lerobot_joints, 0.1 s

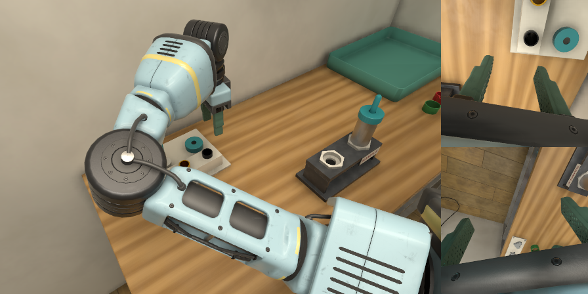R joints 169 4 -83 64 -52 115 -108, 432 6 400, 0 0 -100, 0 100 0, 110. L joints 71 116 -27 102 113 -96 -38, 332 588 191, 0 0 -100, 60 80 0, 52. Torso joints 272. Base. Camera -130 334 643, 62 32 -71, 42 -91 -4
{"right_j1.pos": 169.1, "right_j2.pos": 3.6, "right_j3.pos": -82.8, "right_j4.pos": 63.7, "right_j5.pos": -51.8, "right_j6.pos": 115.1, "right_j7.pos": -108.2, "right_grip.pos": 100, "left_j1.pos": 71.2, "left_j2.pos": 116.5, "left_j3.pos": -27.2, "left_j4.pos": 102.0, "left_j5.pos": 113.3, "left_j6.pos": -96.4, "left_j7.pos": -38.0, "left_grip.pos": 47, "t1.pos": 271.5, "forward.pos": 0.0, "left.pos": 0.0, "turn_left.pos": 0.0}

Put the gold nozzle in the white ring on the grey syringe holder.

{"right_j1.pos": 169.1, "right_j2.pos": 3.5, "right_j3.pos": -82.9, "right_j4.pos": 63.6, "right_j5.pos": -51.8, "right_j6.pos": 115.2, "right_j7.pos": -108.2, "right_grip.pos": 100, "left_j1.pos": 78.0, "left_j2.pos": 118.4, "left_j3.pos": -40.3, "left_j4.pos": 101.0, "left_j5.pos": 110.8, "left_j6.pos": -92.0, "left_j7.pos": -52.3, "left_grip.pos": 47, "t1.pos": 271.1, "forward.pos": 0.0, "left.pos": -0.1, "turn_left.pos": 0.0}
